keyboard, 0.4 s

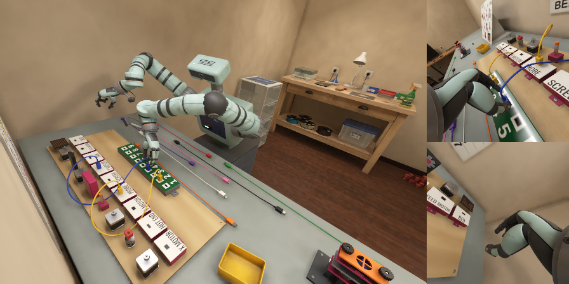R -473 383 869, -37 90 21, -89 -27 -38, 18, tips 12 18 104, 13 61 105, 5 36 62. L -204 488 618, -21 95 -23, -74 0 67, 18, tips 13 -18 104, 13 -61 106, 5 -36 62. Base. Camera 565, 6 51 86, 99 -12 0

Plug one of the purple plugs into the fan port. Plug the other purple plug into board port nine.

R> x1 L> d14 r19 w13 l1
